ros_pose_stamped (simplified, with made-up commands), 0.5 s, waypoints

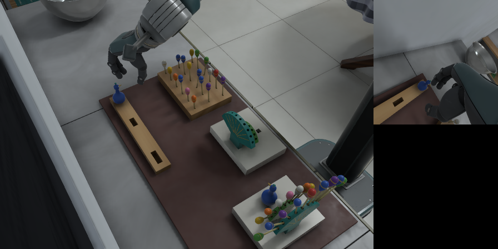R 710 -273 1018, 0 0 -100, 48 -88 0, 39, tips 15 19 124, 24 74 125, 6 74 125, -10 40 66, -21 39 60. Base. Camera 905 301 1585, -32 -52 -79, -85 53 0
pose: {position: {x: 0.7097, y: -0.2732, z: 1.0178}, orientation: {x: 0.969, y: 0.248, z: -0.001, w: 0.002}}
gripper: {position: 0.0395}
thumb: {thumb_x: 0.0148, thumb_y: 0.0194, thumb_z: 0.1242}
index: {index_x: 0.0237, index_y: 0.0739, index_z: 0.1255}
middle: {middle_x: 0.0061, middle_y: 0.0739, middle_z: 0.1249}
ring: {ring_x: -0.0095, ring_y: 0.0404, ring_z: 0.0661}
little: {little_x: -0.0214, little_y: 0.0391, little_z: 0.0597}
base: {forward: 0.0000, left: 0.0000, turn_left: 0.000}

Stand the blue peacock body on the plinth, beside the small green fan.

pose: {position: {x: 0.7366, y: -0.3147, z: 0.9639}, orientation: {x: 0.987, y: 0.161, z: -0.003, w: 0.002}}
gripper: {position: 0.0393}
thumb: {thumb_x: 0.0149, thumb_y: 0.0195, thumb_z: 0.1243}
index: {index_x: 0.0236, index_y: 0.0741, index_z: 0.1255}
ring: {ring_x: -0.0095, ring_y: 0.0404, ring_z: 0.0662}
little: {little_x: -0.0209, little_y: 0.0390, little_z: 0.0593}
base: {forward: -0.0001, left: -0.0001, turn_left: 0.000}
